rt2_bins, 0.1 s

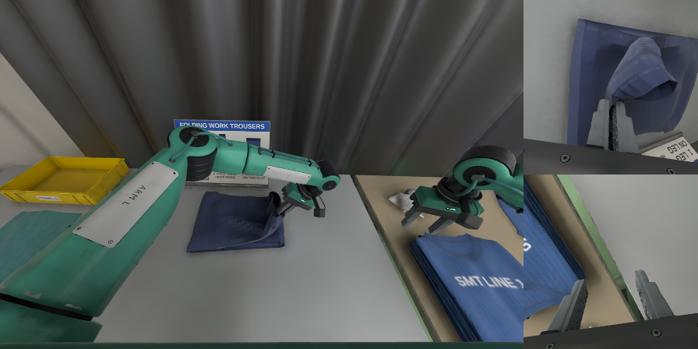R 402 -436 198, 0 0 -100, 33 94 0, 55. L 524 -75 99, -1 56 -83, -1 83 56, 5. Base. Head 0 42. Camera 138 -4 629, 74 0 -67, 0 -100 0

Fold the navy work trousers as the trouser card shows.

0 128 128 128 128 128 128 127 128 125 121 131 129 128 240 128 128 128 128 128
